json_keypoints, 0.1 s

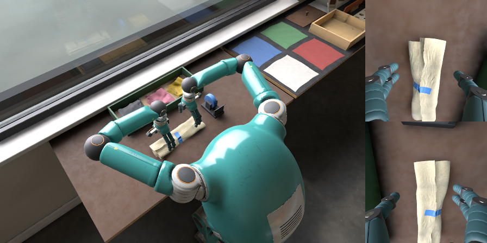R 437 -80 82, 0 0 -100, -99 -11 0, 107, tips 0 -63 145, 12 61 147, -12 62 147. L 414 103 77, -1 -1 -100, 100 3 -1, 112, tips 0 65 146, 12 -64 147, -12 -64 147. Base. Camera -185 440 1119, 48 -37 -80, -63 -78 -2
{"right": {"points": [436.6, -80.8, 201.9, 499.8, -73.5, 82.0, 373.6, -87.3, 81.8], "thumb": [0.0, -62.5, 145.2], "index": [11.5, 61.5, 146.8], "middle": [-11.5, 61.7, 146.6]}, "left": {"points": [415.6, 104.0, 196.9, 480.1, 104.5, 76.1, 348.3, 100.9, 77.7], "thumb": [0.0, 65.3, 145.6], "index": [11.5, -63.5, 146.7], "middle": [-11.5, -63.7, 146.9]}, "base": [0.0, 0.0, 0.000]}

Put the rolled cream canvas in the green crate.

{"right": {"points": [423.8, -72.4, 192.3, 489.2, -69.4, 72.1, 357.8, -75.3, 72.4], "thumb": [0.0, -65.2, 145.2], "index": [11.5, 63.6, 146.8], "middle": [-11.5, 63.8, 146.6]}, "left": {"points": [414.8, 100.7, 191.1, 479.3, 101.0, 70.3, 347.6, 97.4, 71.9], "thumb": [0.0, 65.2, 145.6], "index": [11.5, -63.2, 146.7], "middle": [-11.5, -63.0, 146.9]}, "base": [0.0, 0.1, 0.000]}
